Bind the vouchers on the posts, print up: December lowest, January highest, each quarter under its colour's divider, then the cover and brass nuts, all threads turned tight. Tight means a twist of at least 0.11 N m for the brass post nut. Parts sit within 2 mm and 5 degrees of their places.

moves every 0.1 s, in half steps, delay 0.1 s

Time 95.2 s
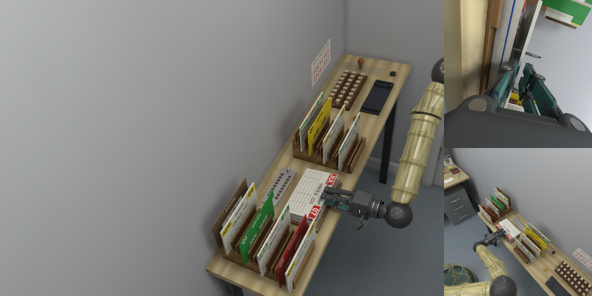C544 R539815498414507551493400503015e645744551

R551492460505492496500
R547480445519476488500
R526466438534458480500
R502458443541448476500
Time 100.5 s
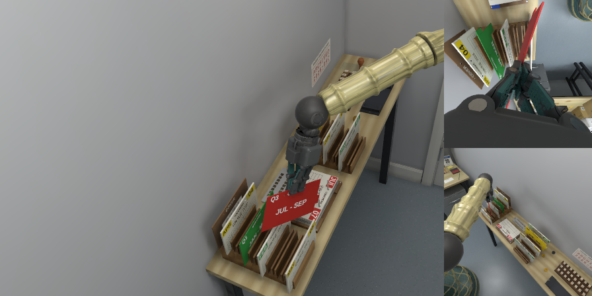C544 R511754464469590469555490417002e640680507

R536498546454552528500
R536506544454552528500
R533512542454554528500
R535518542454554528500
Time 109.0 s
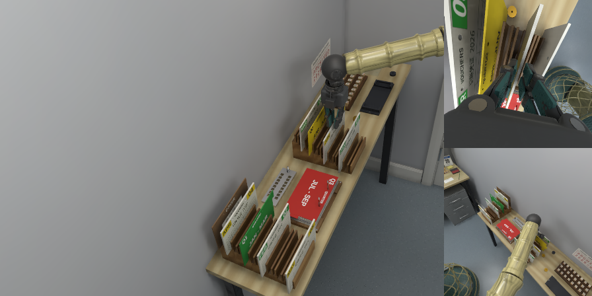C544 R555788561500600500586500449015e674715547

R500502500501500502485
hold
hold
R499500498
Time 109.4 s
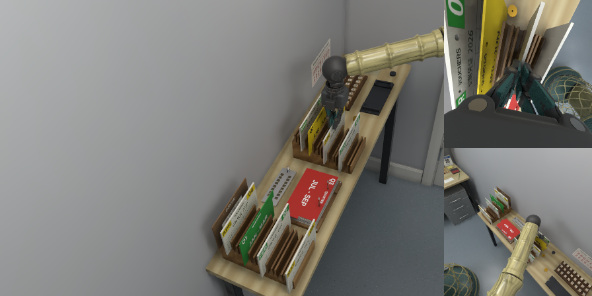C544 R555789561499600500586500449004e674715548

R499498498
R499482498
R499458498
R498422494498504501500
R496392487493508504500e506472486
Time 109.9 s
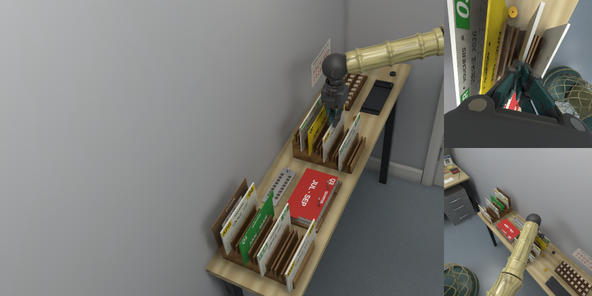C544 R555785561499600500586500448005e675714547

R487380470482522511500e514480490
R480386454468538520500e524488495
R478408444457548525500e537502504
R476432438454552528500e549516513
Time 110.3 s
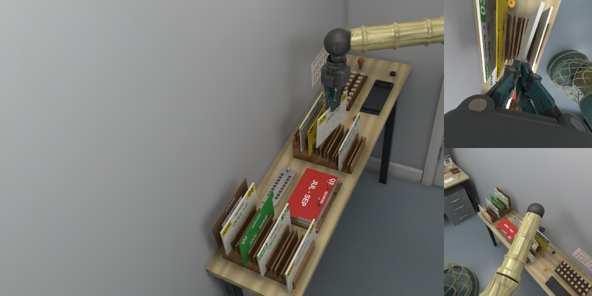C544 R553761555490599487576499435005e678709544

R478456438453554530500
R480476439453554530500
R481496441452554528500
R483510440450554529500
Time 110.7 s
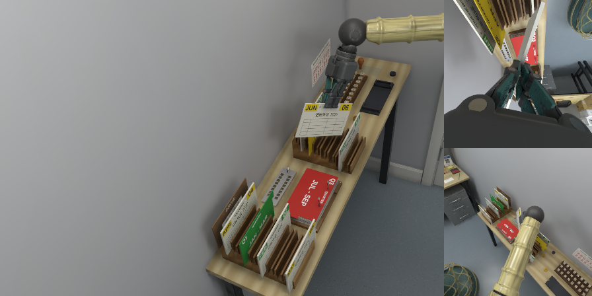C544 R548751542460585465546486412004e690713548

R483522442451556531500
R489532447453556530500
R489538449454552530500
R491540453458548527500
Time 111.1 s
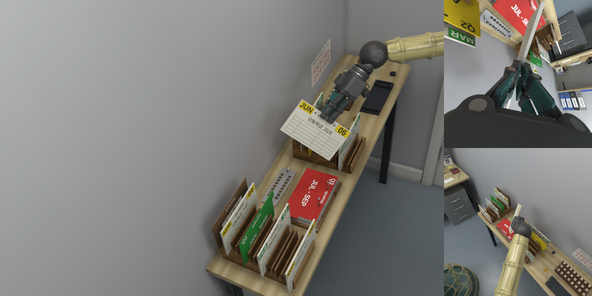C544 R544755530429559463514459410004e706722551

R492540457462546526500
R494538458465542523500
R495536460466536520500
R495538462466536520500e455398451
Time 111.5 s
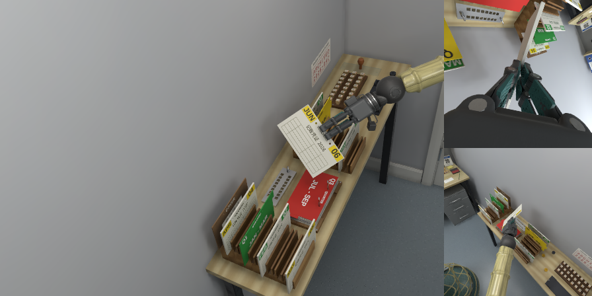C544 R542763521409535477495435424004e712718548

R494542464467540522500e439428468
R494546464465544523500e431484499
R494552466462544521500e420516517
R496556464462544521500e402528520
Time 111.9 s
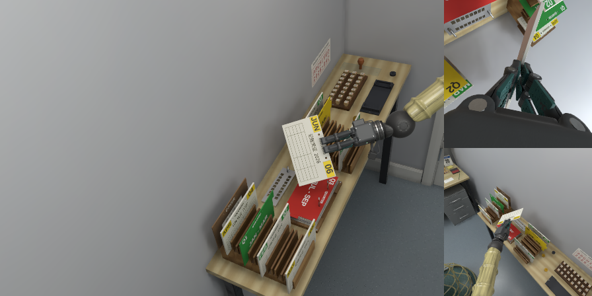C544 R541771513401516499487416447004e700704542

R495556462465542523500e378520510
R493560462467540522500e349500488
R493562462469538522500e339512482
R493572462470536519500e337528476
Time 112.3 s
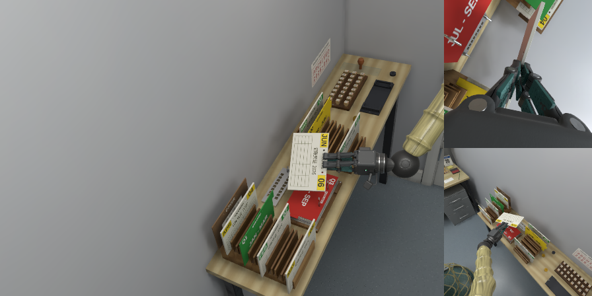C544 R541784506404504528489404476004e674707543

R492586467474532518500e328526458
R492580471479524514500e349526454
R492560479488514510500e401532474
R497536490495506504500
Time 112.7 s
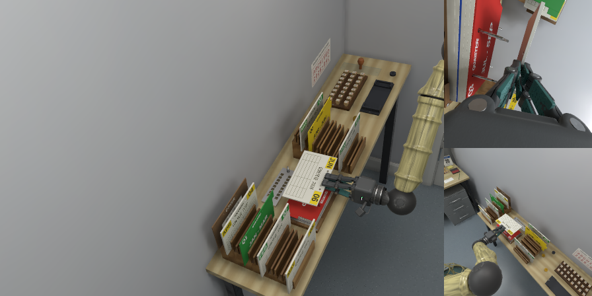C544 R539801499413500550498400497004e640712535

R499516498
R499504498500500500500
hold
hold
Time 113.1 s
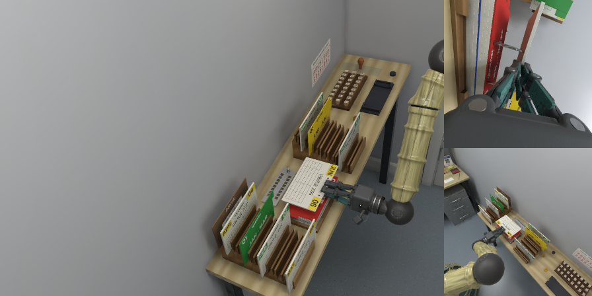C544 R539806498415500552499400499004e634716534

R500500500498500499500
R499502498497500497500
R499508498
R498514499499500498500
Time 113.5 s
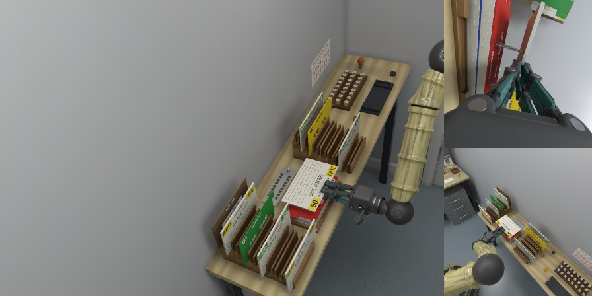C544 R539806498415502552498400501004e634716534

R498522501499500498500
R500526500497500497500
R502526499496500495500
R500518500
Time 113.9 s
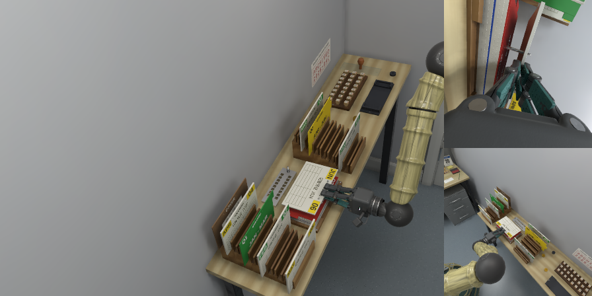C544 R539811498415504552496400502004e632718535

R499508498
R499502498
hold
hold
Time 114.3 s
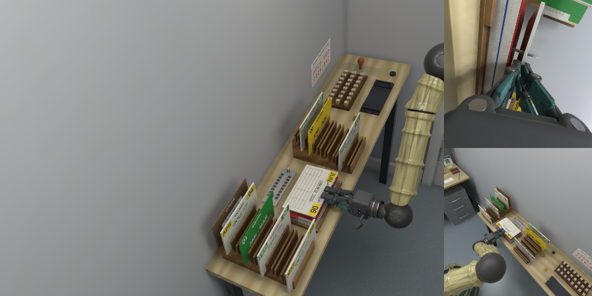C544 R539813498415506552494400503004e631719535

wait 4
R498500501500500500510
R498500501500500500509
hold
hold
R515498487500498500500
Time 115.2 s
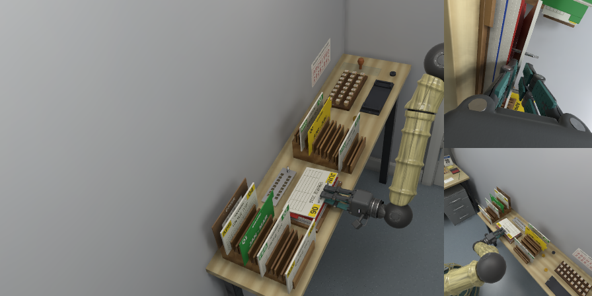C544 R539813498415506552494400503015e631719535

R543496469503496497500
R552488450512484492500
R537476435527466484500
R514468433537454477500
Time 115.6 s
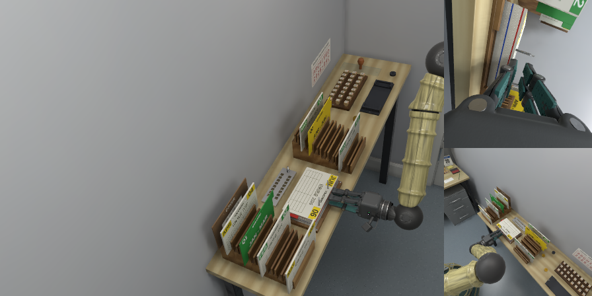C544 R546812492412507547492400499015e633717534

R493464440542448473500
R478462446544446473500
R472464452544444473500e545382418
R468464455544444471500e548392415
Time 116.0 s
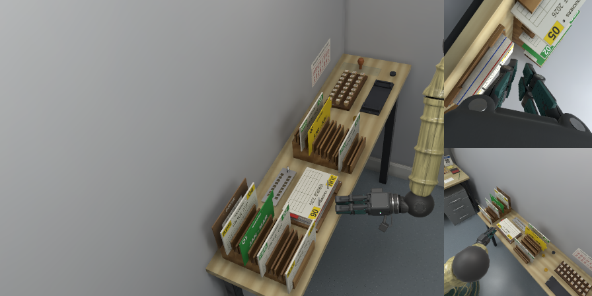C544 R545805478402514515481409464015e639695522

R466464456544444471500
R466464456544446471500
R465466458544444471500
R466468460542448473500
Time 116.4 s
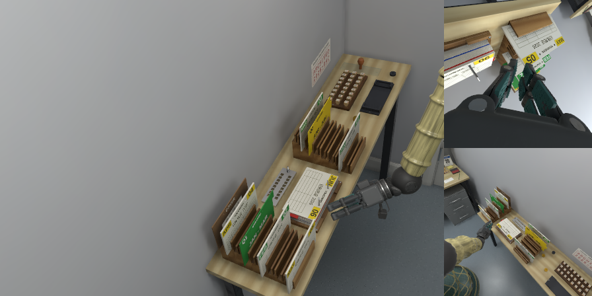C544 R538797469408534483487430430015e648675506

R470472469537452477500
R470476469533456478500
R470478475531460478500
R471478477532462480500e511606618
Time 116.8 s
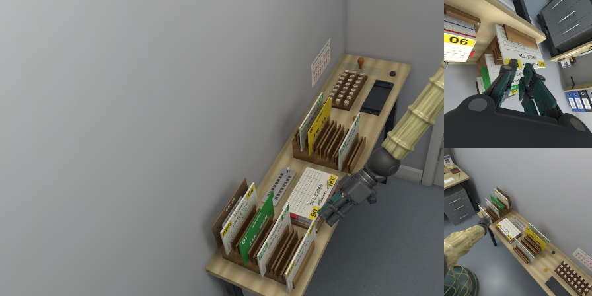C544 R532791460426557465507454411015e656675510

R471478479532462482500e484588582
R468476468533454478500e452568543
R462476463538448474500e424546510
R460478464542444473500
